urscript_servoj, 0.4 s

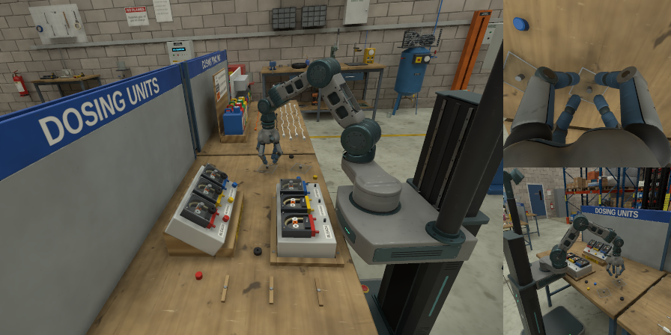R joints 89 -49 29 98 0 53 0, 379 -424 75, -1 1 -100, 77 -64 -1, 42, tips 0 -30 157, 31 0 157, 0 31 158, -30 0 158. Torso joints 580. Base. Camera 447 685 612, 2 -89 -46, -100 1 -5
servoj([1.5521, -0.8633, 0.5135, 1.7093, -0.0072, 0.9287, 0.0052])
rq_move(189)
set_thumb([0.000, -0.030, 0.157])
set_index([0.031, 0.000, 0.157])
set_middle([0.000, 0.031, 0.158])
set_ring([-0.030, 0.000, 0.158])
set_torso([0.580])
set_base([0.000, 0.000, 0.0000])

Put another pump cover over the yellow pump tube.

servoj([1.5652, -0.8311, 0.6435, 1.5679, -0.0066, 0.9269, -0.0648])
set_base([0.000, 0.000, -0.0001])
